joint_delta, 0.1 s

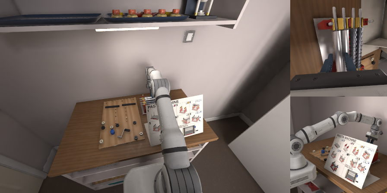R joints 4 67 42 -2 97 85, 701 -58 973, -46 -1 -89, -89 -2 46, 31. Torso joints 569. Base. Camera 6 135 1608, 73 -14 -67, -18 -98 0

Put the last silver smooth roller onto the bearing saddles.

R500499483500519499505 B500500500
